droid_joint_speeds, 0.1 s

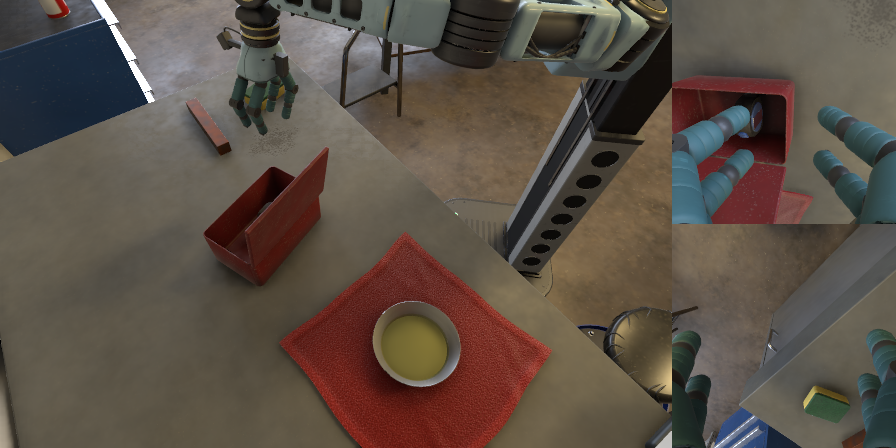R joints 101 13 -82 74 -83 103 152, 504 -23 229, 0 0 -100, 0 100 0, 112, tips 19 -66 131, 19 66 131, -19 66 131, -19 -66 131. L joints 108 34 -108 47 -84 92 -102, 624 373 201, 7 16 -98, -38 -91 -18, 46, tips 19 31 131, 19 -32 131, -19 -31 131, -19 31 131. Torso joints 735. Camera 371 906 676, 14 -55 -82, -98 -20 -4

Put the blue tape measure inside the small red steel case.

done
